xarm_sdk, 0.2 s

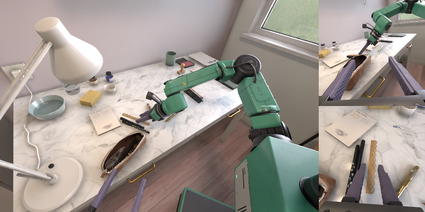R 553 -213 21, 69 -2 -72, -4 -100 0, 29. L 447 76 107, 9 -99 -7, -100 -9 0, 80. Camera 341 197 539, 21 -70 -68, -93 -36 8
right.set_servo_cartesian([552.6, -212.6, 20.5, -179.9, -44.0, -2.1])
right.set_gripper_position(307)
left.set_servo_cartesian([446.8, 76.0, 106.5, 177.9, -85.9, -82.9])
left.set_gripper_position(850)

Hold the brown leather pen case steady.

right.set_servo_cartesian([552.7, -212.5, 14.2, -179.9, -44.1, -2.1])
left.set_servo_cartesian([446.5, 76.0, 106.6, 178.9, -86.0, -83.8])
